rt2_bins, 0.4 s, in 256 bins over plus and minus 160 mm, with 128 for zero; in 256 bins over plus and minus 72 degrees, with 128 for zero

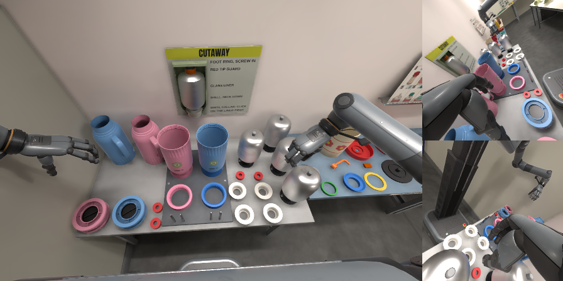R 448 -336 313, 0 4 -100, -31 95 3, 34, tips 17 22 124, 26 72 125, 6 73 124, -13 40 66. L 428 407 378, 0 0 -100, -40 92 0, 96, tips 17 13 122, 29 -106 123, 6 -107 124, -18 -107 121. Base. Camera 125 -4 869, 61 -3 -79, -5 -100 0

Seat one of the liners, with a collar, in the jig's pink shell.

0 114 82 109 125 128 146 164 128 128 128 128 128 128 128 128 128 128 128 128 128 128 128 128 128 128 1 128 128 128 128 128 128 128 128 128 128 128 128 128 128 128
